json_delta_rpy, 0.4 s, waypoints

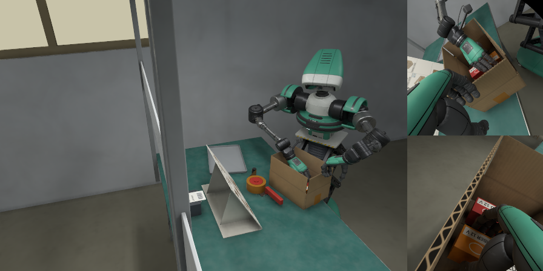R 454 118 57, -24 7 -97, 26 97 0, 56, tips 15 11 125, 21 82 126, 4 82 126, -13 82 122, -27 84 110. L 567 322 218, 1 0 -100, 25 97 0, 40, tips 15 -19 124, 21 -74 126, 4 -74 125, -12 -75 121, -27 -77 110. Base. Camera 1767 699 1021, -62 -64 -45, -70 71 -5

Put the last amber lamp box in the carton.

{"right": {"position": {"x": 0.3, "y": 0.1, "z": 7.6}, "thumb": {"thumb_x": 0.1, "thumb_y": 0.1, "thumb_z": 0.0}, "index": {"index_x": -0.1, "index_y": 0.2, "index_z": 0.0}, "middle": {"middle_x": 0.1, "middle_y": 0.4, "middle_z": 0.0}, "ring": {"ring_x": 0.0, "ring_y": 0.3, "ring_z": 0.0}, "little": {"little_x": -0.1, "little_y": 0.3, "little_z": 0.1}}, "left": {"thumb": {"thumb_x": -0.1, "thumb_y": -0.3, "thumb_z": 0.0}, "index": {"index_x": -0.1, "index_y": -0.4, "index_z": -0.1}, "middle": {"middle_x": 0.0, "middle_y": -0.5, "middle_z": 0.0}, "little": {"little_x": -0.1, "little_y": -0.1, "little_z": 0.0}}}
